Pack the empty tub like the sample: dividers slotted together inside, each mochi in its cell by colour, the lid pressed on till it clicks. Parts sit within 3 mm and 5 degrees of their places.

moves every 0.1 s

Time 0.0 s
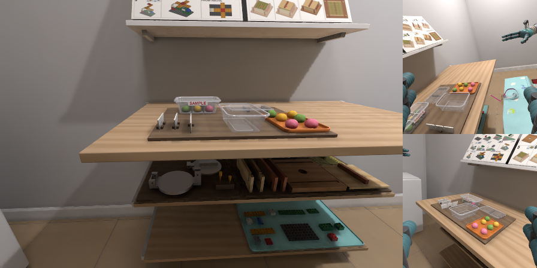C520 R614481293427507568566483573126t500425646i512574647m488574647e618526214 L462464300591507541537531413126t500575645i512426647m488426647e402528244 E485520

hold
R500497500e501495496 L500496500e494494497
R500489499501500500500e503485490 L500487499501500500500e487482491
R500480498e504476488 L500478498e484471487
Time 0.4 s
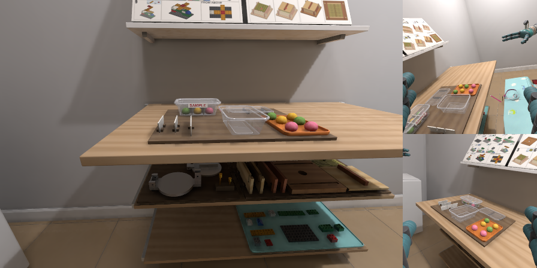C520 R611478293428507569567482572126t500425646i512574647m488574647e615523212 L459461302591506540537532413126t500575645i512426647m488426647e395525245 E485520

R500474499501500500500e505472490 L501473497501500500500e485464487
R500473499e506472491 L501472498e488464488
R501476500e505475493 L500475499500500500500e492467488
R501480500500500500500e504478494 L500480500e496470487
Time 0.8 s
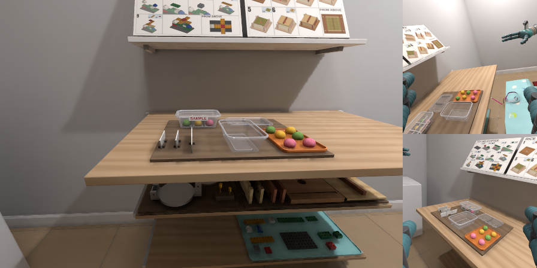C520 R615478286429506570568482571126t500425646i512574647m488574647e620523202 L463460296592506539535533413126t500575645i512426647m488426647e393521236 E485520

R500483500e503480494 L499484501e497472485
R499489501499500500500e503482493 L499491502499500500500e499476482
R499497503498500499500e502487494 L499501504498500499500e500486483
R500502502 L499505503
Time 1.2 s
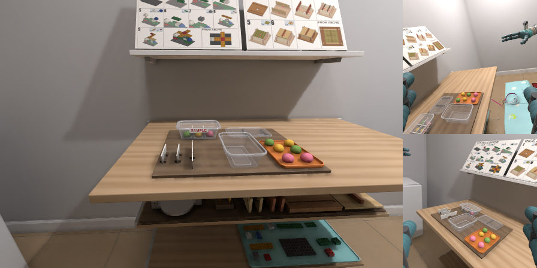C520 R618480292427507568566482573126t500425646i512574647m488574647e627521205 L467464300591506541537531413126t500575645i512426647m488426647e397517230 E485520

R500502501 L500504502499500500500
hold
hold
E500501
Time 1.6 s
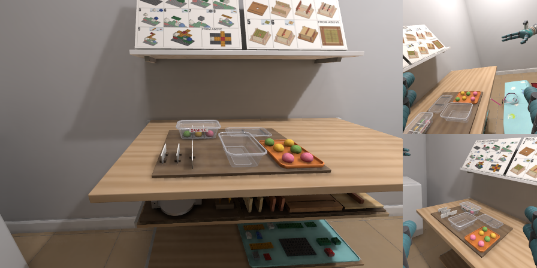C520 R618481292427507568566483573126t500425646i512574647m488574647e627521204 L467464300591507541537531412126t500575645i512426647m488426647e397518229 E485520

E501515
E503539
E504559
E504560
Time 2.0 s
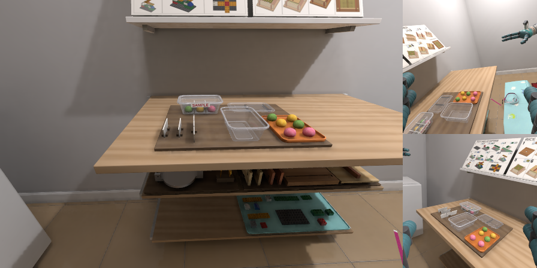C528 R616481289428507569568482572126t500425646i512574647m488574647e623522201 L465465299592507539535531412126t500575645i512426647m488426647e394519230 E485530

E503542
hold
hold
hold
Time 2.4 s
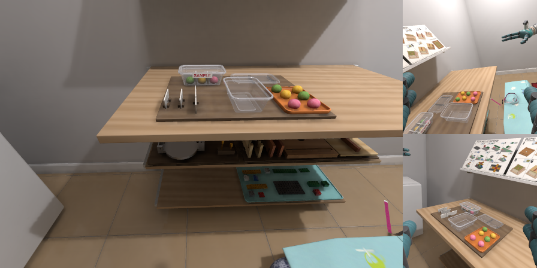C535 R617478289429507570568482571126t500425646i512574647m488574647e623519201 L465461300592507539535531412126t500575645i512426647m488426647e394515231 E486536

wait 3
B501500499
B508499496
B521497490
R500501503499500500500 B534494483
